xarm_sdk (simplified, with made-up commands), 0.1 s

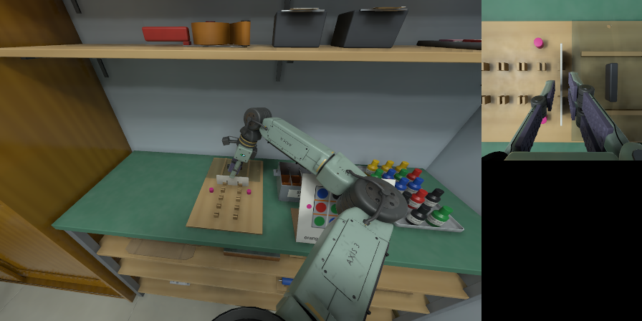R 756 94 83, 0 34 -94, 100 -1 -1, 20. Base. Camera 243 9 527, 80 9 -60, 11 -99 0
arm.set_servo_cartesian([756.4, 93.9, 82.7, -179.6, -20.1, 89.4])
arm.set_gripper_position(142)
base.move(0.0, 0.0, 0.0)

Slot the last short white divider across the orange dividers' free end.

arm.set_servo_cartesian([756.0, 97.9, 71.7, -179.7, -20.1, 89.5])
